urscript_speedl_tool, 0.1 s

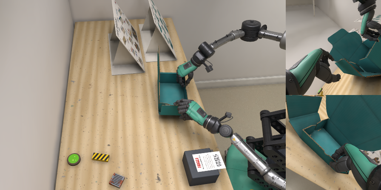R 234 948 968, 10 99 3, -98 11 -17, 0, tips 15 40 124, 20 53 124, 6 50 125, -12 47 121, -27 49 110. L 175 878 732, -68 62 40, 42 77 -48, 35, tips 15 -12 125, 15 -81 126, 6 -43 74, -10 -40 65, -21 -39 59. Base. Camera 1001, 1 73 68, 100 -2 0

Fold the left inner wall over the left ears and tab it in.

speedl(in_tool([0.000, 0.000, 0.000, 0.00, 0.00, 0.00]), a=5) # right
rq_move(255) # right
set_thumb([0.000, 0.000, 0.000]) # right
set_index([0.000, 0.000, 0.000]) # right
set_middle([0.000, 0.000, 0.000]) # right
set_ring([0.000, 0.000, 0.000]) # right
set_little([0.000, 0.000, 0.000]) # right
speedl(in_tool([-0.004, 0.019, 0.011, 0.23, -0.05, -0.13]), a=5) # left
rq_move(143) # left
set_thumb([0.000, 0.000, 0.000]) # left
set_index([0.000, 0.000, 0.000]) # left
set_middle([0.000, 0.000, 0.000]) # left
set_ring([0.000, 0.000, 0.000]) # left
set_little([0.000, 0.000, 0.000]) # left
set_base([0.000, 0.000, 0.00])
